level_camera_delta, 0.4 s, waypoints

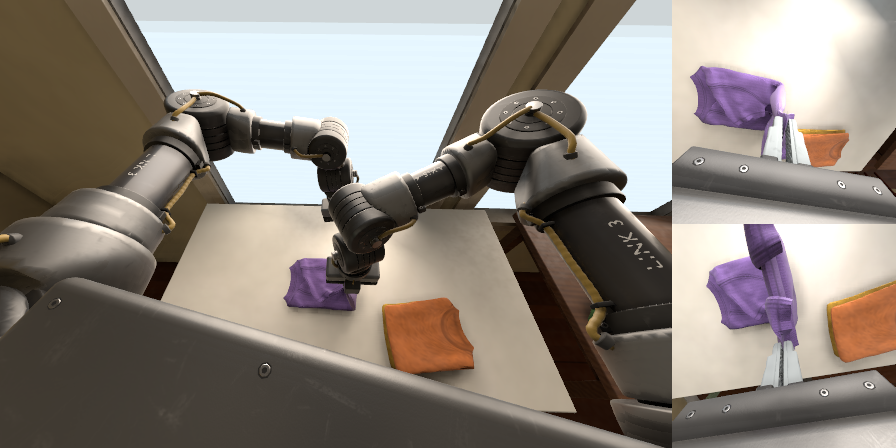R 32 553 207, -3 100 5, 100 3 -3, 2. L 38 554 373, 18 98 -6, 98 -18 -3, 7. Base. Head 14 54. Camera 783, 0 81 58, 100 0 0

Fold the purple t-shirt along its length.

R460502501500500503501 L454503502500500501499 B500500500
